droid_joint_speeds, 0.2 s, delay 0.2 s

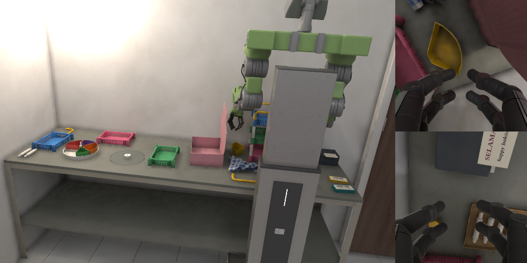R joints 9 -15 55 56 139 120 -59, 475 -264 905, -1 -1 -100, -99 -16 1, 44, tips 18 -30 147, 18 30 147, -18 29 146, -18 -30 146. L joints 6 1 56 38 39 -116 -82, 546 249 926, -1 0 -100, 41 91 0, 16, tips 18 16 147, 18 -16 147, -18 -16 146, -18 16 147. Torso joints 838. Base. Camera -1475 322 1635, 93 9 -35, 11 -99 5

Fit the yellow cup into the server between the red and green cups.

[-0.48, 0.59, -0.46, -0.36, 0.19, -0.36, 0.17, 0.65, 0.000, 0.000, 0.000, 0.000, 0.000, 0.000, 0.000, 0.000, 0.000, 0.000, 0.000, 0.000, 0.00, 0.19, -0.40, -0.13, -0.21, 0.46, -0.21, 0.87, 0.000, 0.000, 0.000, 0.000, 0.000, 0.000, 0.000, 0.000, 0.000, 0.000, 0.000, 0.000, 0.000, 0.000, 0.000, 0.00]
